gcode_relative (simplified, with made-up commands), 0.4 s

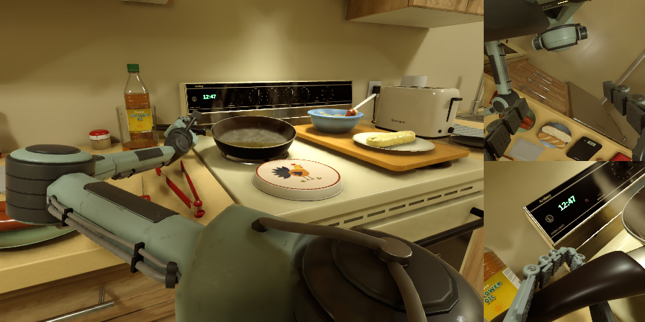R 590 -821 88, 37 -92 11, -58 -33 -75, 29. L 329 7 360, 0 0 -100, 0 100 0, 116. Camera 104 -87 253, 36 -87 -33, -93 -38 0

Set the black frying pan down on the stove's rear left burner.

T1 G91 G1 X-0.2 Y-0.3 Z-14.9 A6.2 B2.9 C0.0 S24.4
